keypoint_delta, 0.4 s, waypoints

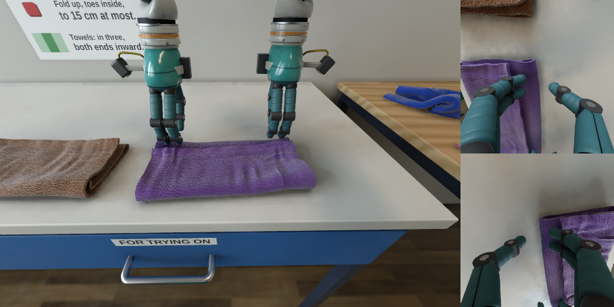R 93 197 340, 0 100 -8, -2 -8 -100, 36, tips 0 -27 146, 12 26 147, -12 26 147. L -109 198 318, -1 100 -7, 3 7 100, 37, tips 0 27 145, 12 -26 147, -12 -26 146. Base. Head 0 39. Camera 1055, 0 63 78, 100 0 0

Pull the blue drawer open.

R500500503500499507500500498t500499500i500500500m500500500 L500500503500500508499501499t500500500i500500500m500500500 E499500
